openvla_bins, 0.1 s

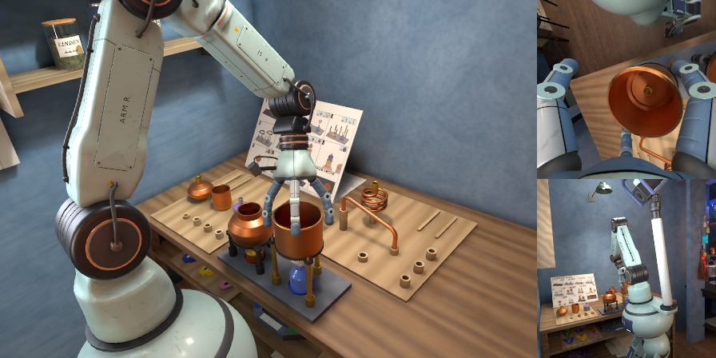R 59 90 804, 4 100 3, 11 -4 99, 136, tips 0 -79 147, 65 37 146, -65 37 146. Base. Camera 1472, -8 -87 -49

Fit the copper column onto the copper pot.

128 124 126 128 128 128 244 128 128 128 128 128 128 128 128 128 128 128 128
